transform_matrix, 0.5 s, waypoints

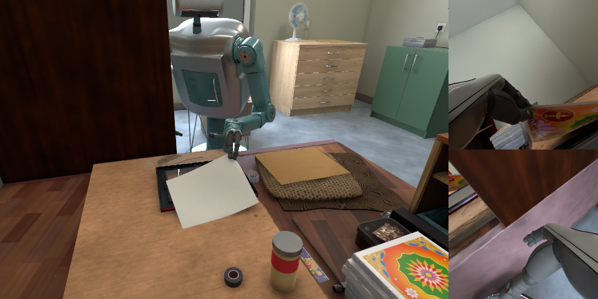R 308 -102 30, -20 81 -54, 91 -4 -40, 96, tips 15 -12 123, 21 106 124, 4 106 125. L 588 359 190, 77 34 -54, -40 -39 -83, 0, tips 15 -39 125, 22 -50 126, 4 -49 125. Camera 1338 709 616, -80 -41 -44, -46 89 2
right matrix: 0.349 0.915 -0.204 0.308 0.580 -0.040 0.813 -0.102 0.736 -0.402 -0.545 0.030; gripper: 0.096; thumb: 0.015 -0.012 0.123; index: 0.021 0.106 0.124; middle: 0.004 0.106 0.125
left matrix: 0.493 -0.403 0.771 0.588 -0.854 -0.395 0.339 0.359 0.168 -0.825 -0.539 0.190; gripper: 0.000; thumb: 0.015 -0.039 0.125; index: 0.022 -0.050 0.126; middle: 0.004 -0.049 0.125

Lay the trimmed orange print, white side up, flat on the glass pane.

right matrix: 0.349 0.915 -0.204 0.308 0.581 -0.040 0.813 -0.102 0.736 -0.402 -0.545 0.030
left matrix: 0.391 -0.430 0.813 0.514 -0.916 -0.268 0.299 0.304 0.090 -0.862 -0.499 0.148; thumb: 0.016 -0.048 0.123; index: 0.020 -0.045 0.124; middle: 0.004 -0.047 0.124
